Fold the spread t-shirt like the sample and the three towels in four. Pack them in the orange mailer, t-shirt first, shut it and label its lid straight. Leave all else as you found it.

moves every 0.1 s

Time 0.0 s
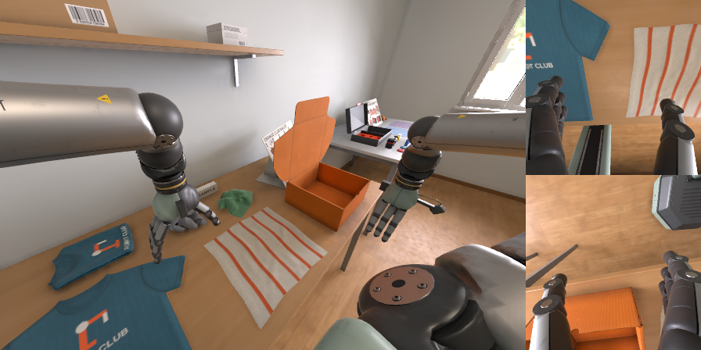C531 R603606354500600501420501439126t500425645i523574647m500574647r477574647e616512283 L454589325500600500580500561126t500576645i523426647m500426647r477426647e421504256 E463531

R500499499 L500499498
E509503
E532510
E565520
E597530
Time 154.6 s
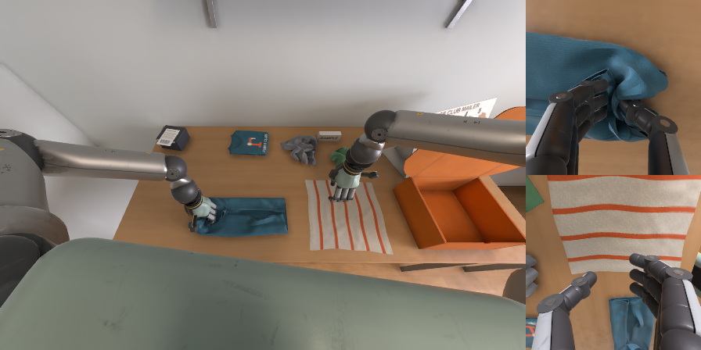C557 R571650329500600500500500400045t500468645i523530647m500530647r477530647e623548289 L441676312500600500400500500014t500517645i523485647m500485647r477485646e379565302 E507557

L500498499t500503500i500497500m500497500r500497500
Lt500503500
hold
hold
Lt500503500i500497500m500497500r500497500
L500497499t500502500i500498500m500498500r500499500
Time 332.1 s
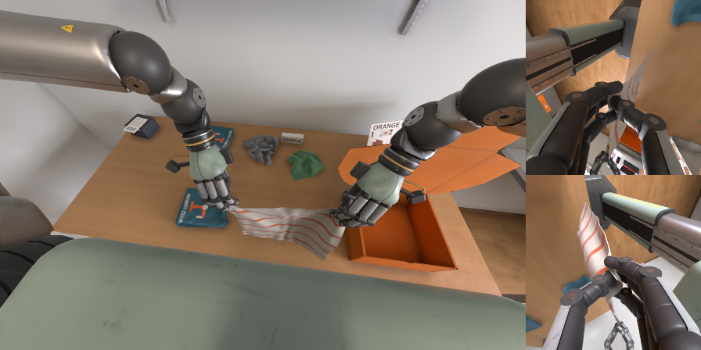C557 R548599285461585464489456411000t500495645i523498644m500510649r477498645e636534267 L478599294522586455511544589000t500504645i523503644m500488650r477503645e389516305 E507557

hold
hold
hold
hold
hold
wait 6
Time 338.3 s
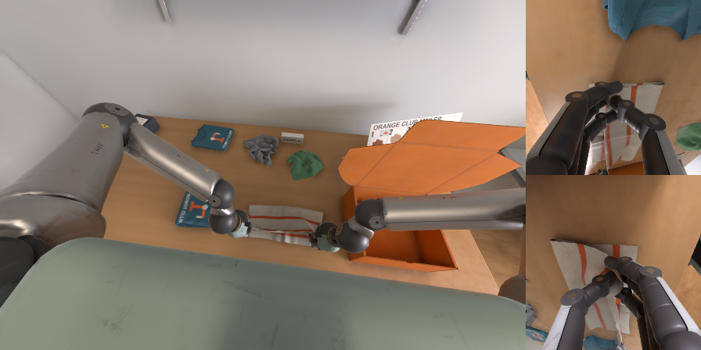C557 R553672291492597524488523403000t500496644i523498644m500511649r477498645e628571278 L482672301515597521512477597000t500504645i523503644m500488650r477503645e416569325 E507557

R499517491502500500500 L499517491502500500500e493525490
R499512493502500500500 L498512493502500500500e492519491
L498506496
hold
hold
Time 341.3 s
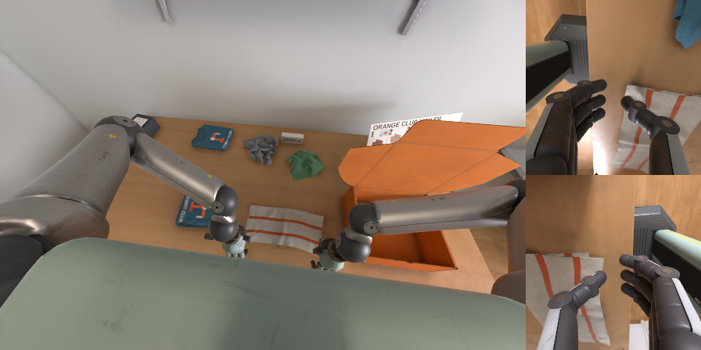C557 R552673273493600501488500401018t500481645i523517647m500518647r477517647e625572282 L480673283509600499513500599020t500520645i523482646m500482647r477482647e416575323 E507557

R501476506t500499500i500501500m500501500r500501500 L501475507t500501500i500499500m500499500r500499500
R501477509t500496500i500504500m500504500r500504500 L501477509t500504500i500496500m500496500r500496500
R501482509t500493500i500507500m500506500r500507500 L501482508t500507500i500493500m500493500r500493500
R501490505t500490500i500510500m500509500r500510500 L500490505t500510500i500490500m500490500r500490500
Rt500488500i500511500m500511500r500511500 L500497501t500512500i500488500m500489500r500488500e501494502
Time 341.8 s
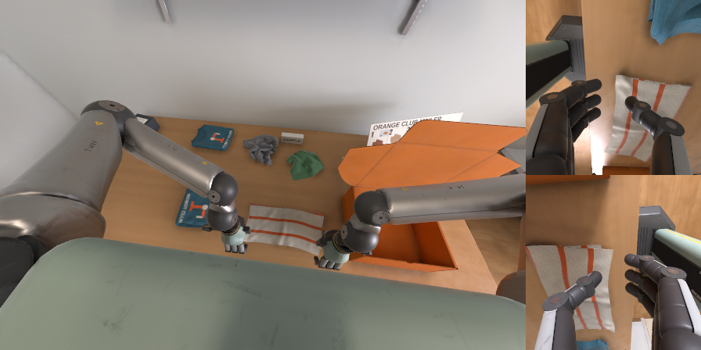C557 R553664277493600501488500401034t500473645i523525647m500525647r477525647e626565283 L480664287509600499513500599036t500527645i523474647m500474647r477474647e416566325 E507557

Rt500489500i500511500m500511500r500511500 Lt500511500i500490500m500490500r500490500
hold
hold
hold
R497499500500503500500 L501498506500503500500
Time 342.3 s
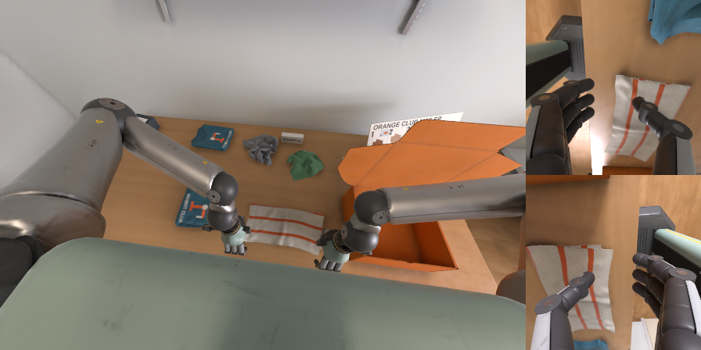C557 R553664277493600501487500401052t500465645i523534647m500534647r477534647e626565283 L480664288509600499513500599052t500536645i523466647m500466647r477466647e417565326 E507557

R494498501500507500500t500499500 L504495513499507501500i500499500
R492497501501511499500 L506493519499510501500
R490497501501513499500e485500516 L507493523499513501500
R488497502501515499500e483499519 L509493527499515501500
R488498502501517499500t500499500i500501500m500501500r500501500 L511493528499517501500t500501500i500499500m500499500r500499500
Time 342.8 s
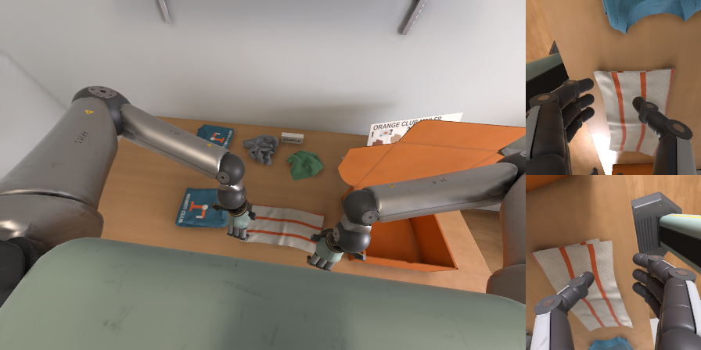C557 R548663278495600504464502407053t500464645i523534647m500534647r477534647e619565290 L485660300506600495536502593053t500536645i523465647m500466647r477466647e417559327 E507557

R487498502500517499500 L511493527499517501500
R487498502500517499500 L511494524499517501500
R487499502501517499500t500499500m500501500r500501500 L511496522499517500500t500501500m500499500r500499500
R487499502501518500500i500501500 L511498519499517500500
R487500503502518501500e480496514 L512499518499517500500
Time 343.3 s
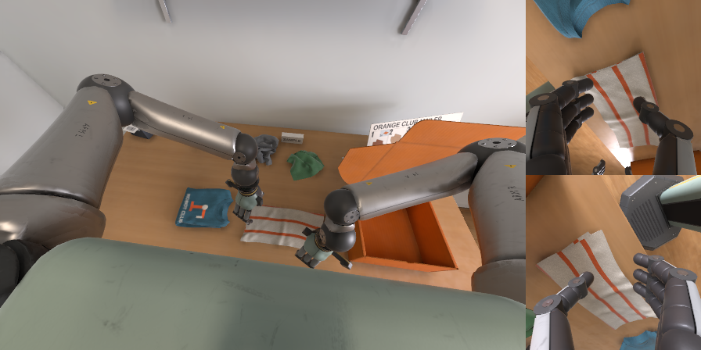C557 R541662280497600506435503424054t500463645i523535647m500535647r477535647e609567299 L491658313503600491564505576055t500537645i523465646m500465647r477465647e423555329 E507557

R488501503502517500500t500498500i500501500m500501500r500501500e477491518 L513500517499518499500t500501500i500499500m500499500r500499500
R488501504502517500500e477495515 L515502516499517499500
R487502504502518501500i500501500m500501500r500501500e482501510 L517503515498517499500t500501500m500499500r500499500
R487503504502517501500m500501500e485505508 L518502514498517499500t500501500i500499500m500499500r500499500
R488503504502517501500i500501500m500501500r500501500e481500509 L520503513499517498500
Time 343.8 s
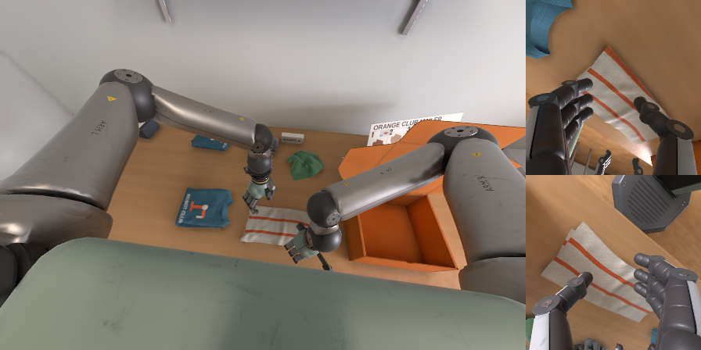C557 R534664283498599511414504449056t500462645i523536647m500536647r477536647e596566306 L500660322501599487586506551056t500538645i523464646m500464647r477464647e433553331 E507557

R488504504502517501500m500501500e481499509 L521504511499517498500t500501500i500499500m500499500r500499500
R488505504502517501500e482502507 L520505509498517499500
R488506504502517501500e480500508 L520505507498517499500
R488505505502517501500t500499500i500501500m500501500r500501500e477496508 L521505504499517498500t500501500i500499500m500499500r500499500
R487506506502518501500e479498507 L520506501499517498500
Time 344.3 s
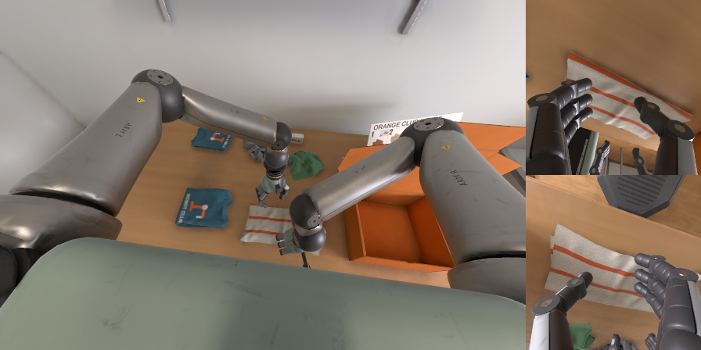C557 R528667286501599515402504480057t500462645i523537647m500537646r477537647e584566311 L512663326499599484598504520057t500538645i523463646m500463647r477463647e447554331 E507557

R486507505502518501500 L519508498499518499500t500501500r500499500
R487510505501517501500 L519513495499517499500
R487513506501516502500 L520518492499517498500
R488515507502515502500 L519522490500516498500
R489516507502514502500 L517522491501513498500
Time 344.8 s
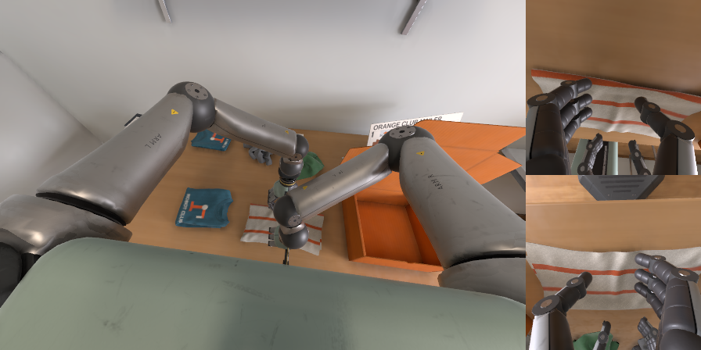C557 R521674290503599517401501511058t500461645i523537647m500537646r477537647e576571312 L522673323496598483599502488058t500539645i523463646m500463647r477463647e462558328 E507557

R491513505501511502500 L513519491500510499500
R494509503501508501500 L509514493500508499500
R496504501 L504507495
R498501499500501500500
hold
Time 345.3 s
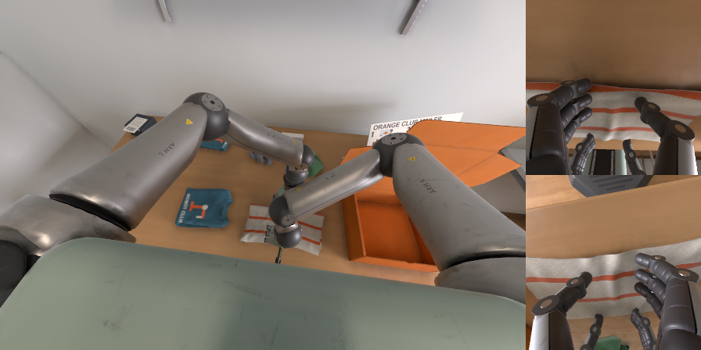C557 R519678292503598517402500521058t500461645i523537647m500537646r477537647e574575311 L525678320496598483598501479058t500539645i523463646m500463647r477463647e469562326 E507557

hold
R500503502496500501500 L500503501499500500500
R501507504493500502500 L500507501
R501506503 L500507500499500501500
R500504500 L500505499
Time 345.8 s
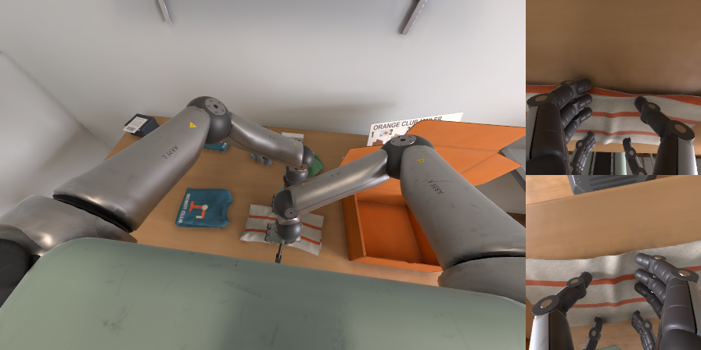C557 R519680293502599511402499521058t500461645i523537647m500537646r477537647e578576310 L525680321495598481598501479058t500539645i523463646m500463647r477463647e470564325 E507557

R499503498 L499503499m500499500
R499502499 L498503499
R500502499 L499503499i500500501
Ri500502500 L499503499
hold
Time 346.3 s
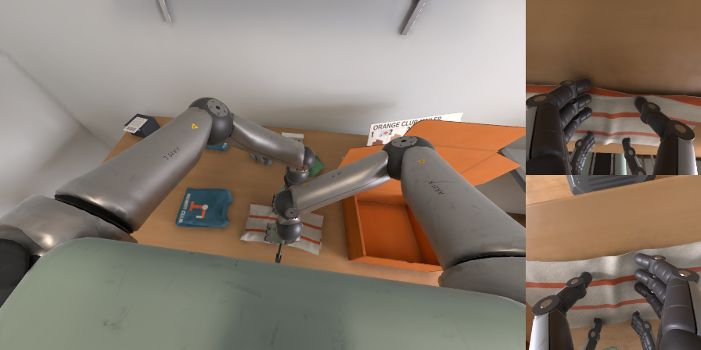C557 R519681293501599511402499521058t500461645i523536646m500537646r477537647e579576310 L526681321494598482598502479059t500539645i523463646m500462646r477463647e471564325 E507557

Rt500501500i500500501m500499500r500499500 Lt500499500i500501501m500501500r500501500
Rt500504500i500498501m500498500r500498500 Lt500497500
Rt500508499i500496501m500496500r500496500 Lt500493499i500503501m500503500r500504500
Rt500511498i500495500m500495499r500495499 Lt500489498i500505500m500506499r500506499
Rt500510498i500494499m500494499r500494499 Lt500490498i500506500r500506499
Ri500493500 Lt500491498i500507500m500506499r500506499
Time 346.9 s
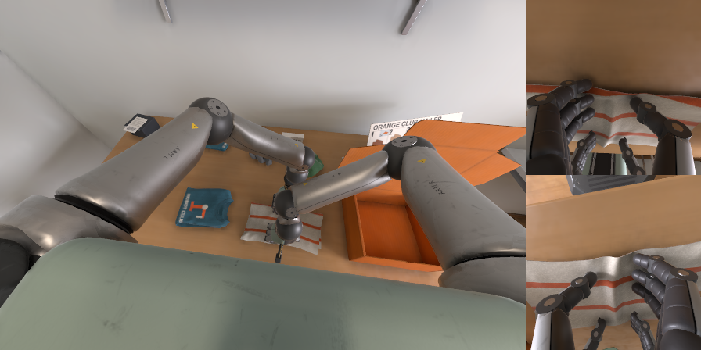C557 R519681293501599511402498521045t500470644i523534646m500532646r477532646e579576310 L526681321494598482598502479046t500530644i523464645m500467646r477468646e471564325 E507557

Rm500496500r500496500 Lt500494499i500508500m500505500r500505500
Rt500501501 Lt500497500
Rt500501501i500496501 Lt500497500i500508500m500504500r500503500
Rt500500501m500498501r500498501
Rt500502500i500496500m500498500r500498500 Lt500498500i500509500m500503500r500502500
Rt500505499i500494500m500496500r500496500 Lt500496500i500510500m500504500r500503500
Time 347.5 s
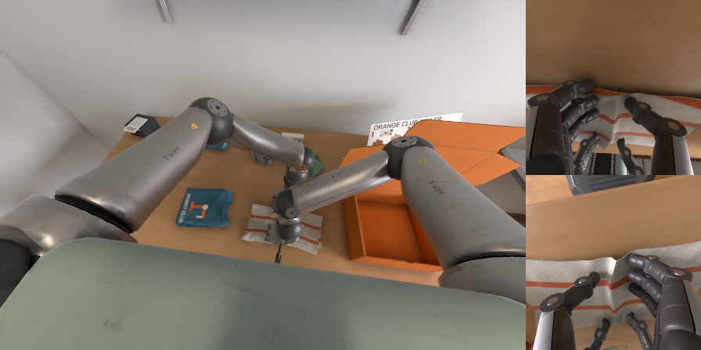C557 R519681293501599511402498521036t500474644i523529646m500528646r477527646e579576310 L525681322494598482598502480033t500524643i523466645m500473646r477474646e471564325 E507557

Rt500506499m500496500r500496500 Li500511500r500503500
Rt500507498i500494499m500495499r500495499 Lt500496499m500503500r500503500
Rt500506498i500494499m500495499r500495499 Lt500496499i500510500m500503500r500504500
Rt500505499i500494500 Lt500496499i500510500m500503500
Rt500504500m500497500r500497500 Lm500503500
